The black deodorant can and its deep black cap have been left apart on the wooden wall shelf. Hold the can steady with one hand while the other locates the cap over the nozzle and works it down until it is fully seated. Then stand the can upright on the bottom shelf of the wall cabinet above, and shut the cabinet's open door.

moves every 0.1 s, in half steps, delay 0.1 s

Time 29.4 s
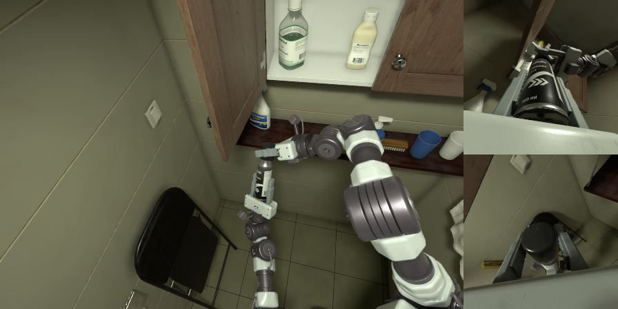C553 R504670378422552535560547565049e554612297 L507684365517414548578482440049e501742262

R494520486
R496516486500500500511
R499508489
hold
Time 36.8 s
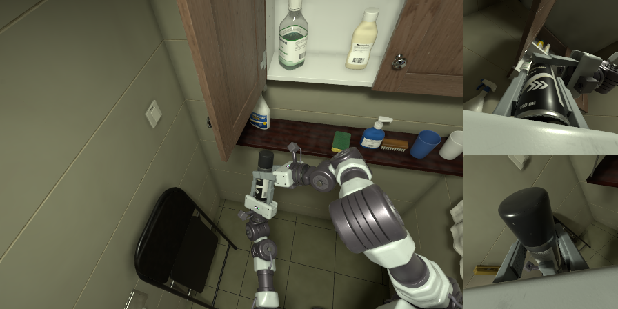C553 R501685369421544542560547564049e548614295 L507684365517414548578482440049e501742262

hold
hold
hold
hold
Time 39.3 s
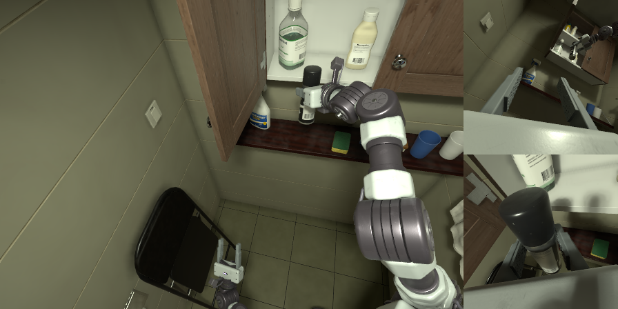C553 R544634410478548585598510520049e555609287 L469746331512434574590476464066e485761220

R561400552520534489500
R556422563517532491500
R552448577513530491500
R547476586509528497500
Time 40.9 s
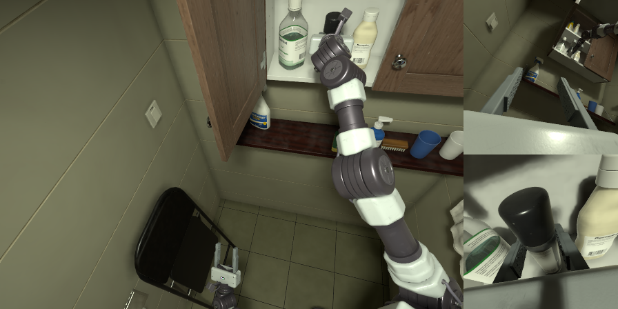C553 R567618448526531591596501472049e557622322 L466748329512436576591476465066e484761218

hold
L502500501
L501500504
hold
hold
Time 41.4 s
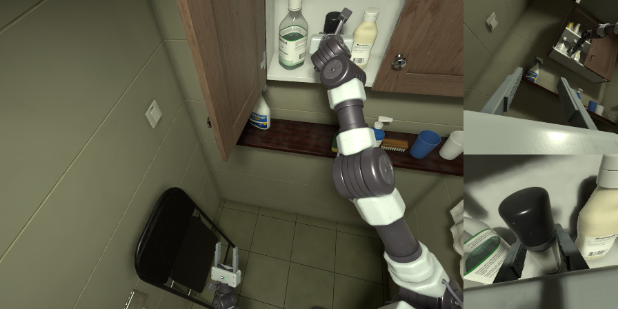C553 R567618448526531591596501472049e557622323 L466749330512436576591476465066e484761219

hold
R502512501499500498520
hold
R500506500
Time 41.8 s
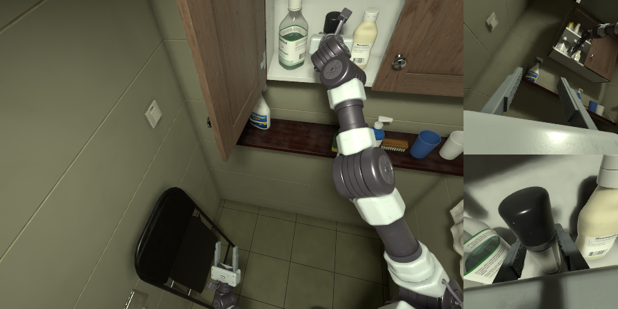C553 R567618448526532591596501472052e557623323 L466749330512436576591476465066e484761219

hold
hold
hold
hold
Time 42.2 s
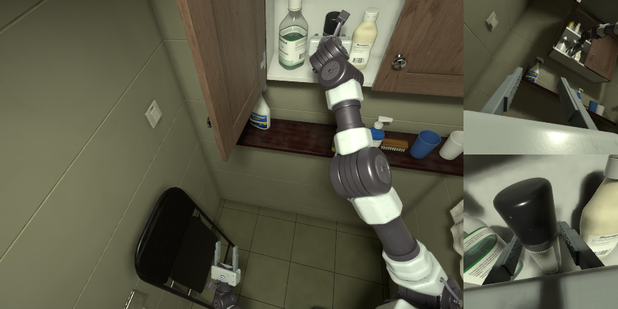C553 R567620449526532591596500472069e556623322 L466749330512436576591476465066e484761219

hold
hold
hold
hold
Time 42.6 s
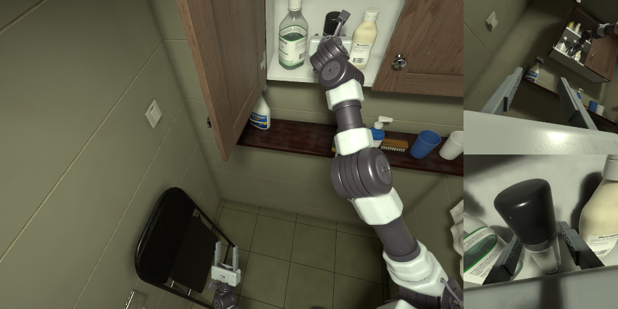C553 R567620449526532591596500472069e556623322 L466749330512436576591476465066e484761219

hold
hold
R501498496
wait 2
R498498485
R496496472
R487494446
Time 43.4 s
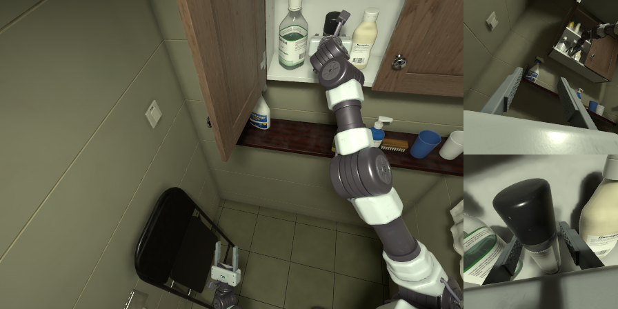C553 R567620449526532591596500472069e556623322 L466749331512436576591476465066e484761219

R483492432
R485492445e469500463
Re480514498
R501502496e483526522
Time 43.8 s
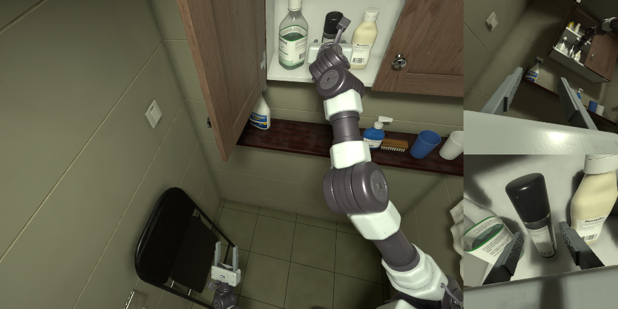C553 R564618438526531591596500472069e550621312 L466749330512436576591476465066e484761219

Re485528529
Re489528530
Re493526531
Re494526532
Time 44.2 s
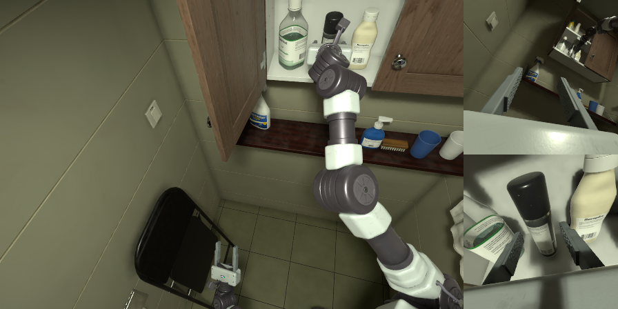C553 R564619439526532591596500472069e547625315 L466749331512436576591476465066e484761219

Re496526532
R500498487500500500460e494526527
R490498457500500500460e470522495
R482496430500500500460e451520462
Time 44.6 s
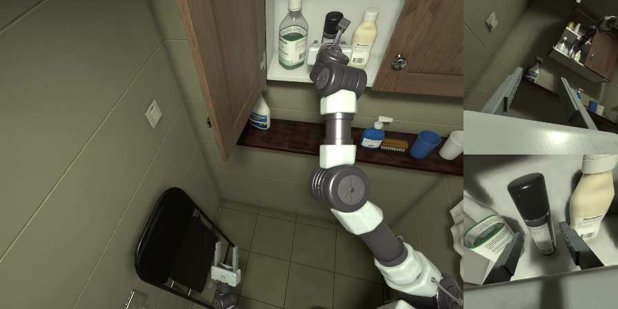C553 R564619438526532591596500472067e545630320 L466749330512436576591476465066e484761219

R478490420502502499460
R488488438504508495467
R500490466507514492500
R509492490508522488500
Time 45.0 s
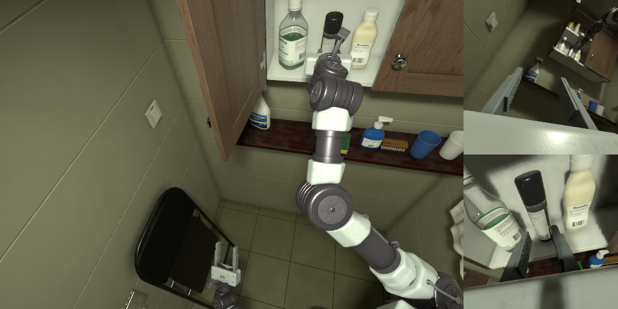C553 R561618425528530591596499471033e536634312 L466749330512436576591476465066e484761219

R513490500513526485500
R513488498514530481500
R512486493517532480500
R514484490519534479500
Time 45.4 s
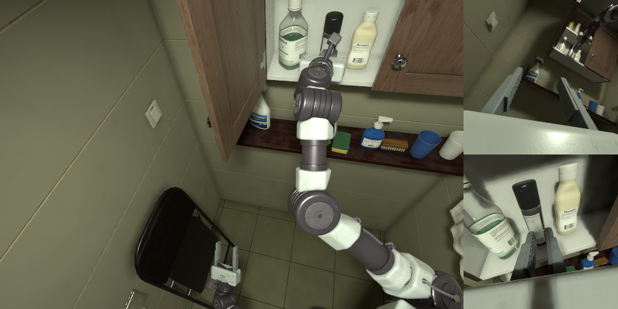C553 R562616425545520587589493456018e531641313 L466749331512436576591476465066e484761219

R516486490519532479500
R514492490519532479500
R516498490522530477500
R514504490522528477500
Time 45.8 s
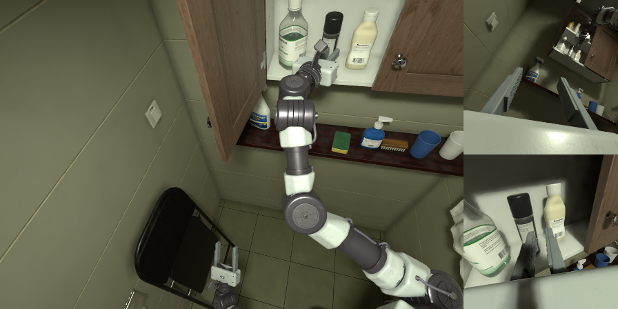C553 R565613423564502576576488436018e528650317 L466749330512436576591476465066e484761219

R514510490522526475500
R512514489525524474500
R510522488523522472500
R504526489524520470500
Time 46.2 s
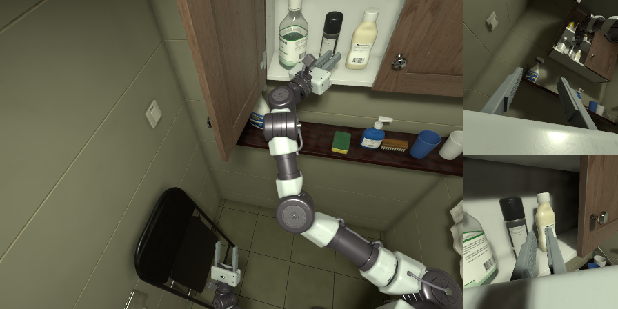C553 R567615422575480563561488422018e525666323 L466749330512436576591476465066e484761219

R494532486522518469500
R480538483523514467500
R456546478521512467500
R435554474519510466500
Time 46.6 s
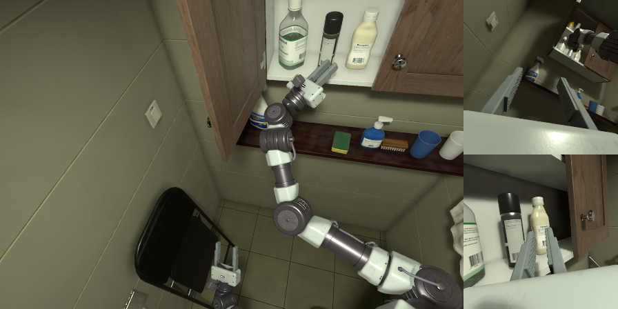C553 R565622420575456549549489414018e526686328 L466749330512436576591476465066e484761219

R416562468516508469500
R406564465513506472500
R401560461511504476500
R400556459509504478500
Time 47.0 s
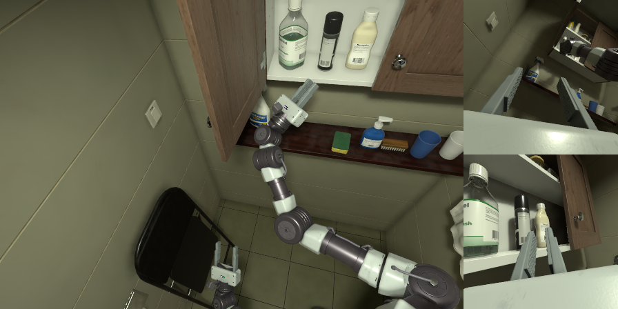C553 R550633415567437539542489410018e528704326 L466749330512436576591476465066e484761219

R399552454508504480500
R400546452508502480500
R396540449506502479500
R394540449505500478500
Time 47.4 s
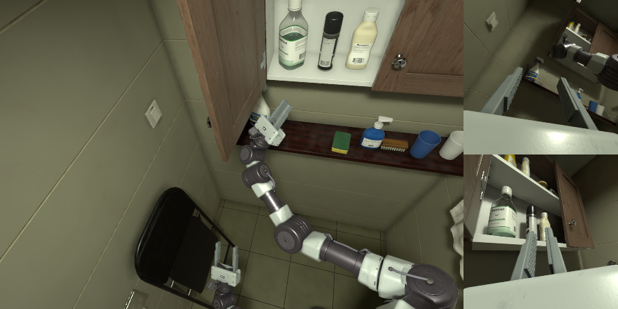C553 R530644407557425534539488409018e527712322 L466749330512436576591476465066e484761219

R392532448505500478500
R392526448505498478500
R391512446505498478500
R388502443503498478500
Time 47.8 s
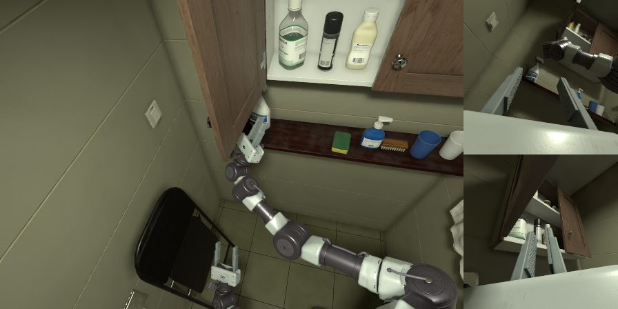C553 R508651397546417532537485408018e526714319 L466749330512436576591476465066e484761219

R392488437505498476500
R395474432506500473500
R407454428510502474500
R422440426511502476500e484460491
